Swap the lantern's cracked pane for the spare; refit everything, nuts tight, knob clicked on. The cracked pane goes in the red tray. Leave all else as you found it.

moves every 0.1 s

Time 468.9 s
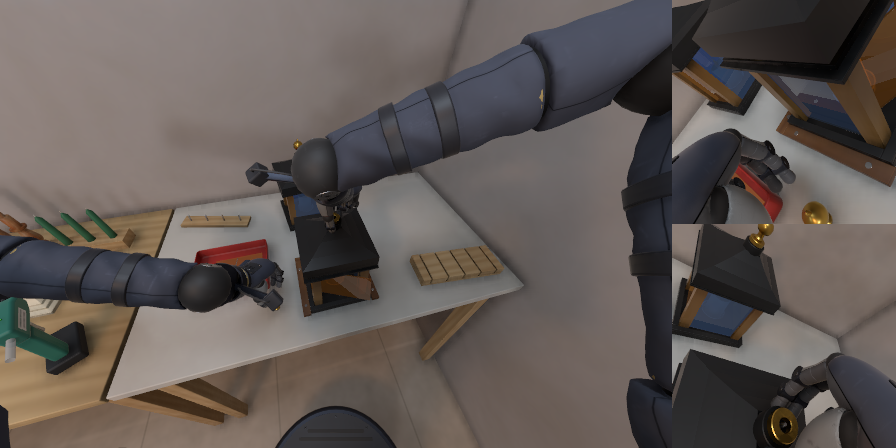C545 R495586339505600503517497598030t515525624i524570626m506569625r490543556l478542551e562507301 L457629320500600500474500403039t515480624i524426626m506426625r490460566l478461559e375551285 E500545

hold
hold
R500501499500502500500
R500503499500504500500t504520494m500494498
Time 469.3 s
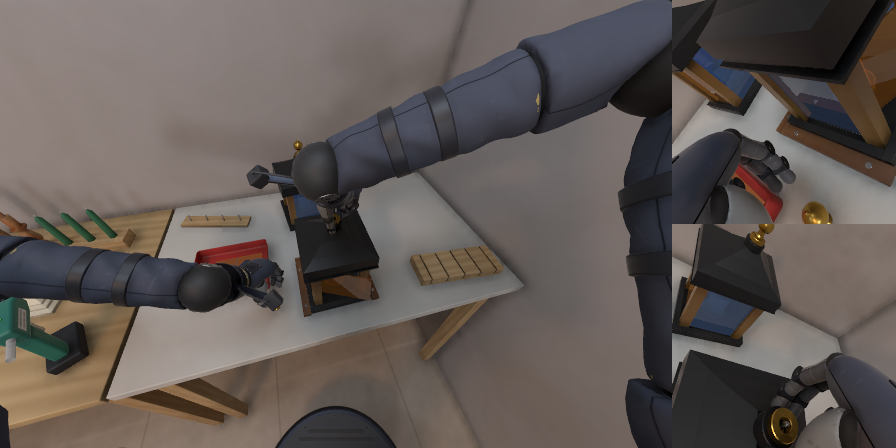C545 R495588339505600503518496598030t515525624i524570626m506569625r490543556l478542551e562507302 L457629320500600500474500403039t515480624i524426626m506426625r490460566l478461559e375551285 E500545

R500503500
R500502500
R501501500500498500500
R501501499500495500500t503522494m500493498
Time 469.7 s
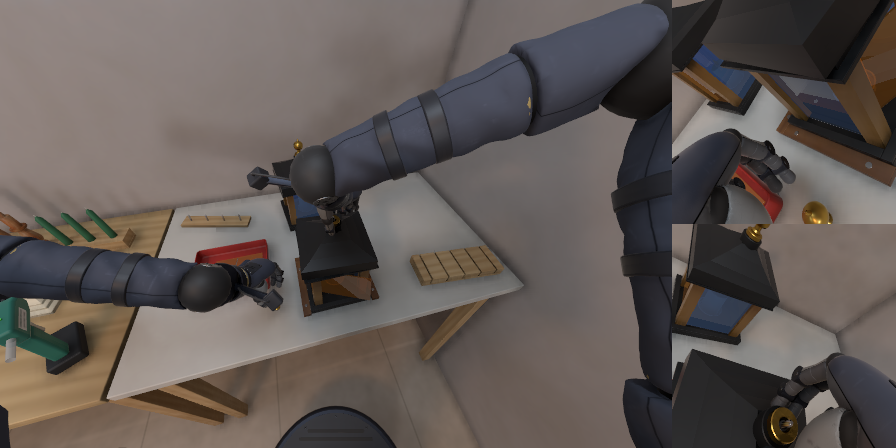C545 R496589339505600503520496598030t516525624i524571626m506569625r490543556l478542551e561508302 L457629320500600500474500403039t515480624i524426626m506426625r490460566l478461559e375551285 E500545

R500501499499494500500
R500501500499494500500t501522493i498484496
R500501500500494500500
R500501499500493500500
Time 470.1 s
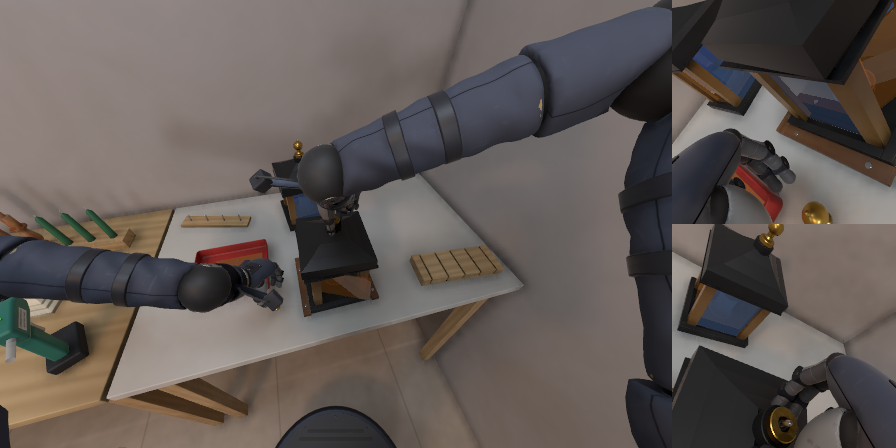C545 R496589339505600502512497599029t518525624i524571626m506569625r490543556l478542551e564508302 L456629320500600500474500403039t515480624i524426626m506426625r490460566l478461559e375551285 E500545

R500501499500492500500e506499498
R500501500500493500500
R500502500500500500500
R499501500500508500500t498522493m500494498
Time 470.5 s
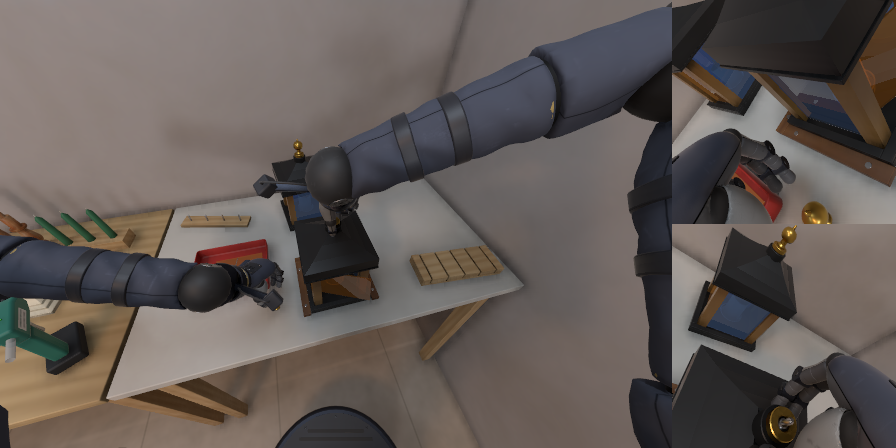C545 R496589339505600503505497600029t518526624i524571626m506569625r490543556l478542551e565508302 L456629320500600500474500403039t515480624i524426626m506426625r490460566l478461559e375551285 E500545

R499500500500509500500
R499500500500506500500
R500500500500503500500t501521494i498485496
hold
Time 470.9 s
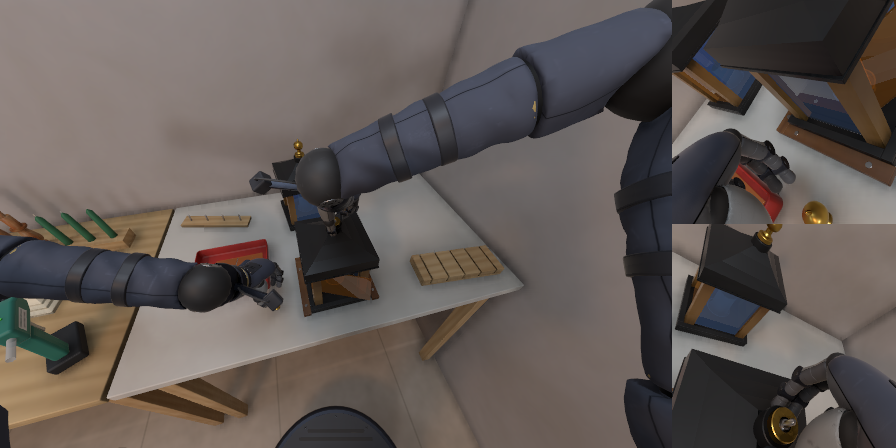C545 R496590339506600502514497599030t515526624i524571626m506570625r490543556l478542551e562508303 L457629320500600500474500403039t515480624i524426626m506426625r490460566l478461559e375551285 E500545

hold
R500501499t501515496i498489497m500495499
Rt500505499i499496499m500498500
Rt500499500i500501500m500501500
Rt500498500i500502500m500502500
Rt500497500i500503500m500504500
Rt500496500i500504500m500505500
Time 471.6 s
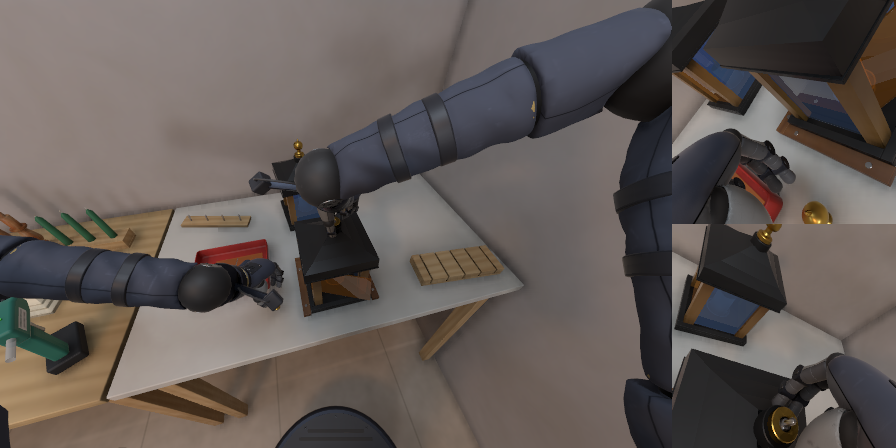C545 R496590339506600502515497599035t515523624i524574626m506571625r490543556l478542551e562508302 L457629320500600500474500403039t515480624i524426626m506426625r490460566l478461559e375551285 E500545

Rt500493500i500506500m500508500r500498503l500498504
Ri500503500m500509501r500499503l500499503
Rm500503500r500498506l500498506
Rr500500504
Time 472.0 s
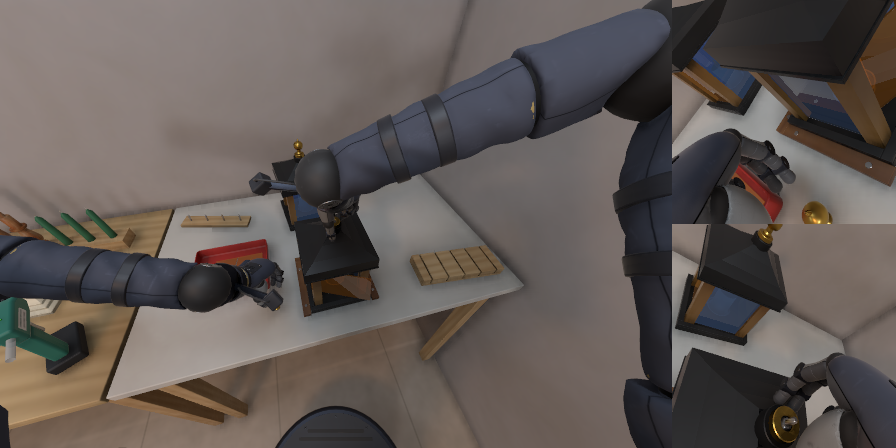C545 R496590339506600502515497599047t515517624i524578626m506580625r490542560l478540555e562508302 L457629320500600500474500403039t515480624i524426626m506426625r490460566l478461559e375551285 E500545

Rm500498500r500500504l500500503
Rr500500502l501500502
Rr500500502
hold
Rr500499501l500500501
R501497500r500499501 L500502500
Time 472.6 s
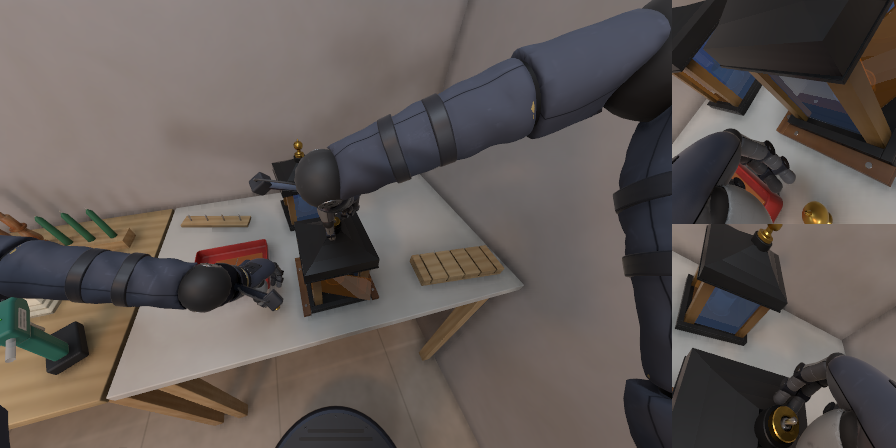C545 R495590339506600502515497599047t515516624i524578626m506578625r490541565l479539559e562508302 L457629320500600500474500403039t515480624i524426626m506426625r490460566l478461559e375551285 E500545

R501485500 L500512499
R502473500t500503500i500496500m500497500r500500501 L501524499
R510475502500498500500t501513499i499493499m500494499r499500500l500500499 L501529499
R521484503500496501500t500503500i500497500m500497500r500500501l501500500e527494489 L501526499t500495500i500505500m500504500
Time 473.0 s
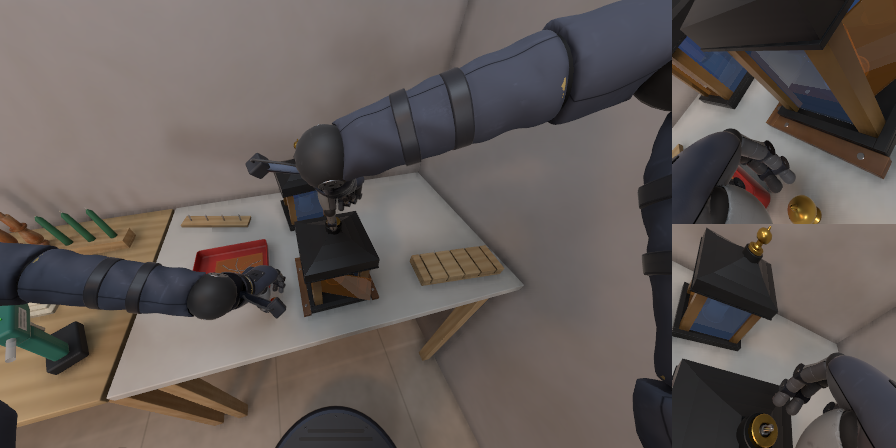C545 R497582339506600503514497599040t515520624i524574625m506575625r490541566l479539559e566505300 L457638320500600500474500403039t515480624i524426626m506426625r490460566l478461559e376557287 E500545

R537495505499494501500t501514497i499492498m500492498r500500499l500500499e542501488 L501515499t500494500i500506500m500510500
R548502507499492501500t500495500i500502500m500501500r500500501l500500501e553508486 L501505500t500494500i500506500m500504500
R553507507500491501500t500495501e557514484 Lt500495500i500506500m500505500
R552508507500491501500m500504501r500500501e557517480 Lt500496500m500503500
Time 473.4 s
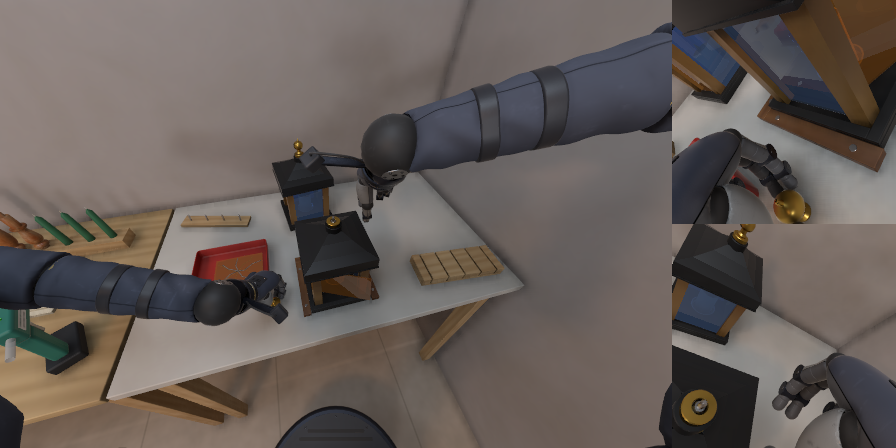C545 R513581342504600502505498600032t515525623i523571625m506572624r490540566l478539559e587508294 L457641320500600500474500404027t515475624i524432626m506432625r490460566l478461559e377559287 E500545

R551507507499491501500e554521477 Lt501489497i499506498m500506498r500500499l501500499
R551507508499491501500e552523473 Lt503475491i498512496m499511495r500500497l501500497
R551507508499491501500e548524470 Lt503473489i498513495m499512494
R552507508499491501500 Lt502473490i498515495m499514495r500500497
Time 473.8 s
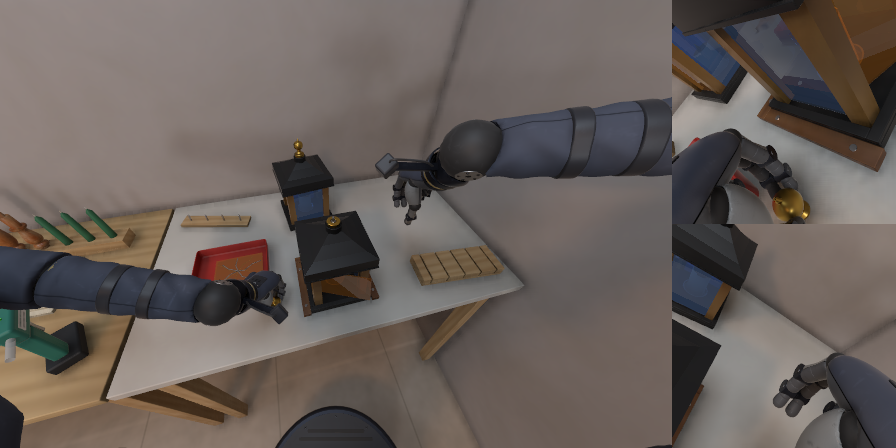C545 R537584345502600501489499599040t515519625i523574625m506574625r490540566l478539560e609517283 L457641319500600500474500403020t516470624i523435625m506435624r490460564l479461557e377559287 E500545

R552507508500491501500e541535469 Lt502473490m500514495r500500497l501500498
R550507507500491501500e535535470 Lt502474490l501499498
R543506506499493501500 Lt502477492i499512497m500511496r500500497l500499498
R533504505499494500500 Lt501482494i499509497m500509496r500500497l500500498
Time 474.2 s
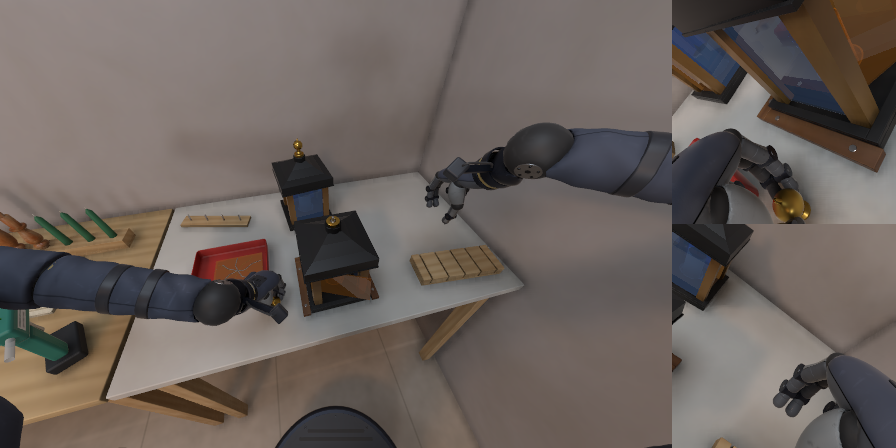C545 R558587348500600500477499597040t515519625i523574625m506574625r490540566l478539560e623530270 L457641320500600500474500403019t515470624i524436625m506436625r490460561l479460555e376559287 E500545

R518502503 Lt501486496i499507498m500507497l500500498
R505500501500499500500 Lt500490497i499505498m500505498r500499497l500499498
Lt500492498i499504499m500504499l500499498
Lt500493498
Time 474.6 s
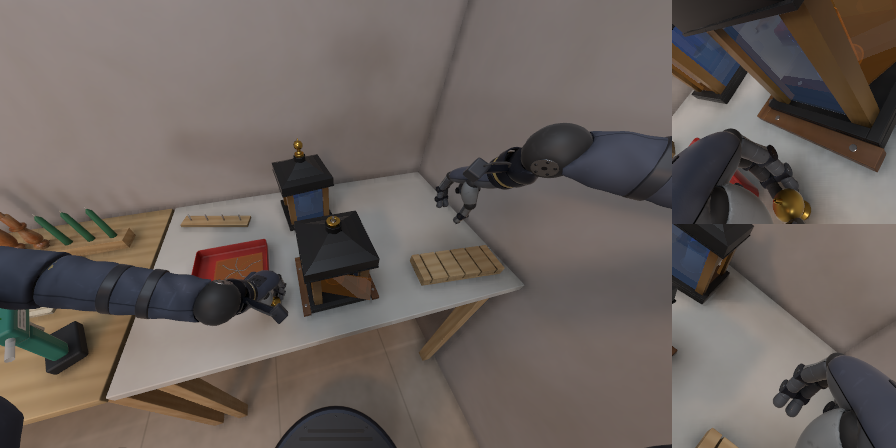C545 R563588349499600500474500597040t515519625i523574625m506574625r490540566l478539560e626533268 L457641320500600500474500403021t515471624i524436625m506435625r490459558l479459552e377559287 E500545

Lt500490497i499506498m500505498r500499499l500499499
Lt501485496i499508498m499508497
R500500500 L500495500t501483495i499509497m499509496r500498499
L500485500t502479493i499510497m499510496e498488499
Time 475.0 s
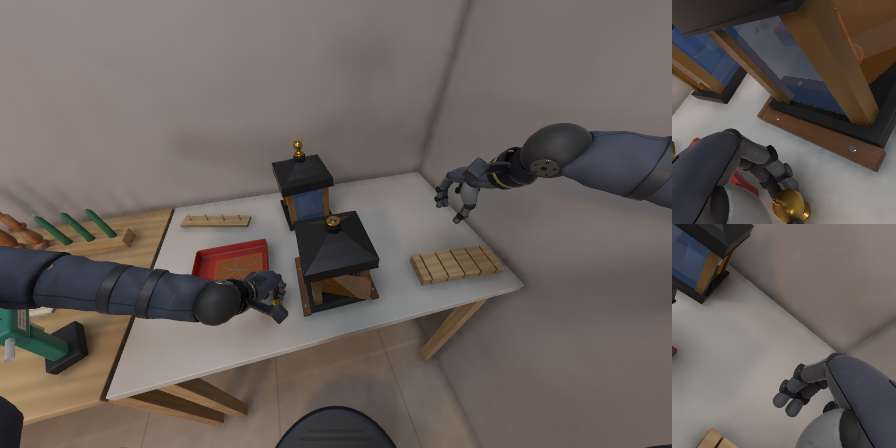C545 R562588349500600500474500597040t515519625i523574625m506574625r490540566l478539560e625533268 L457641319500600500474500403020t515471624i524436625m506436625r490458556l478458551e377559287 E500545

L500475502m500510496
L502467505i498510497
L504460510t502480494
L505453517e502470499
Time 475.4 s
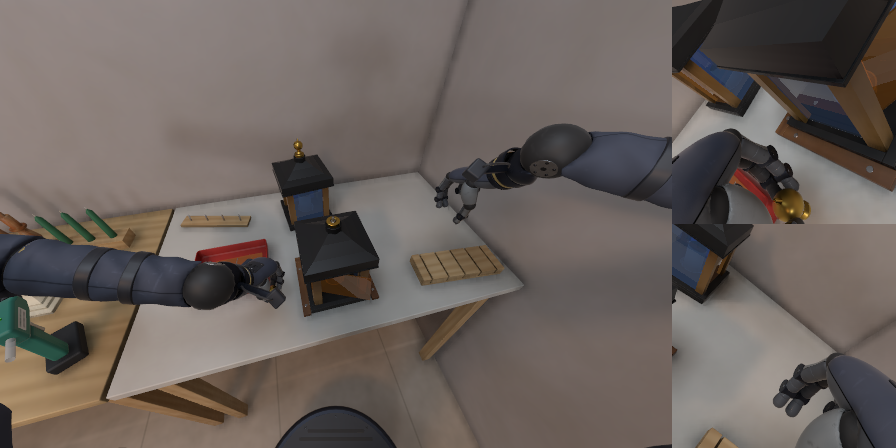C545 R562588349500600500474500597040t515519625i523574625m506574625r490540566l478539560e625533268 L458628322500600500474500403020t515471624i524436625m506436625r490457556l478458551e376551286 E500545

L506449521t502482495m500509497e505466500
L507448523t502484495i499509497m500508497e506468500
L508448523t502486496i499508498e507471500
L507448522t501487497i499507499m500507498e509472500
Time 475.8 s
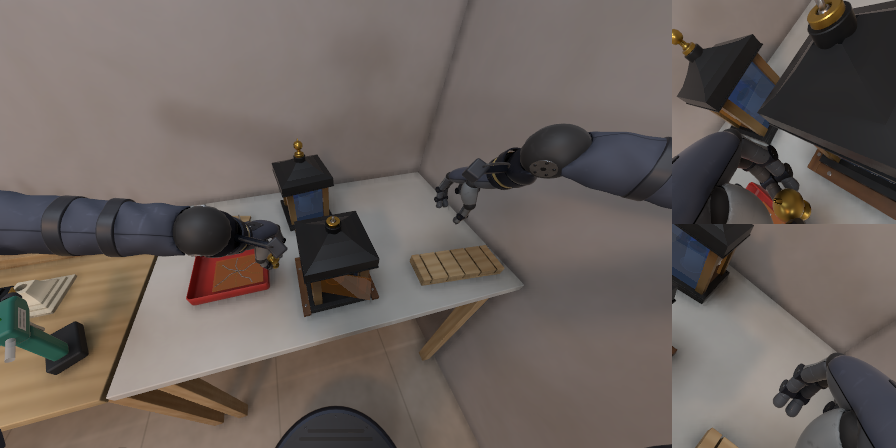C545 R562588349500600500474500597040t515519625i523574625m506574625r490540566l478539560e625533268 L460606331500600500474500403020t515471624i524436625m506436625r490457556l478458551e378537286 E500545

L508450522t501488497i499506499m500506498e510473501
L511454522t501489497m500505498
L518461522t501492498i499504498m500504498
L525469522t501494499i499503499m500503499
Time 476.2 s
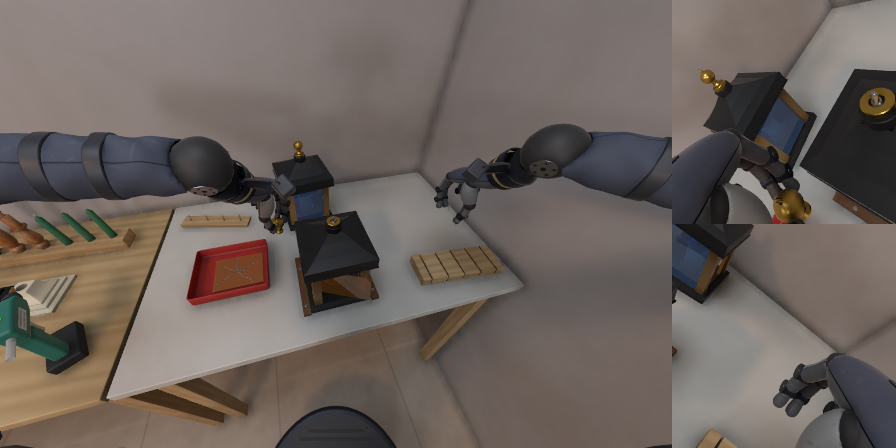C545 R562588349500600500474500597040t515519625i523574625m506574625r490540566l478539560e625533268 L465587341500600500474500403021t515472624i524436625m506436625r490457556l478458551e384527288 E500545

L534478522t501496499i499502499m500502499r499500501l500501501
L541487521t501493498i499503499m500503499e540487526
L544492516t501491498i499504499m500504499e541488524
L542491508t501489497i499506498m500505498e538489519
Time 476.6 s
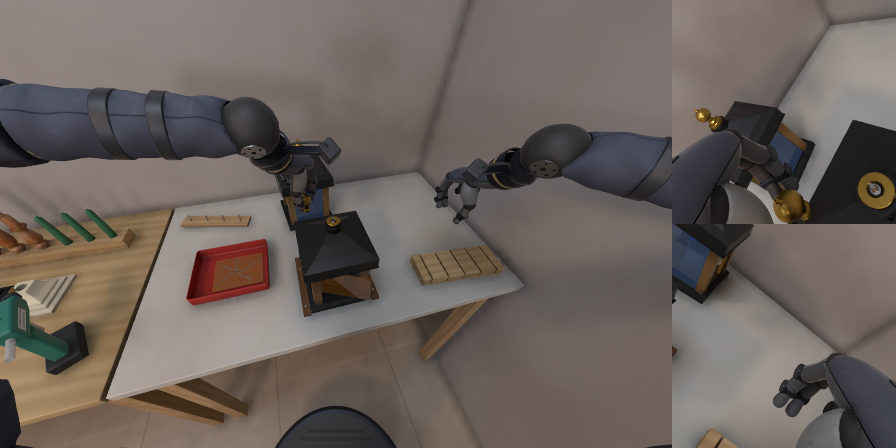C545 R562588349500600500474500597040t515519625i523574625m506574625r490540566l478539560e625533268 L482580349500600499474499404021t515472624i524436625m506436625r490457557l478459552e399521298 E500545

L535486497t501484496i499508498m500508497r500500499l501499499e530488511
L527480485
L518476478t501484495i499509498r500499499
L511477475501500500500t501485496i499508498
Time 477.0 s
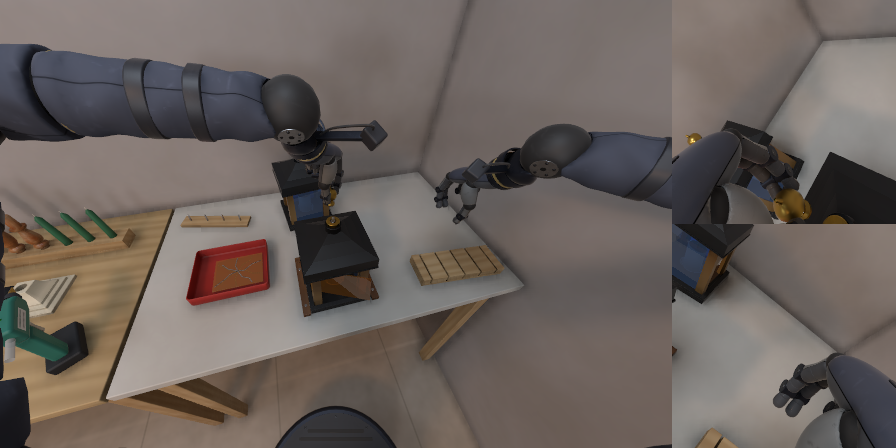C545 R562588349500600500474500597040t515519625i523574625m506574625r490540566l478539560e625533268 L494572345500600500474500403020t515471624i524436625m506436625r490457556l478458551e409516300 E500545

L505483480t501488497i499506498m500506498
L501492490t501491497i499505498m500505498
R500500500 Lt501493498i499504499m500504499
Lt501494499
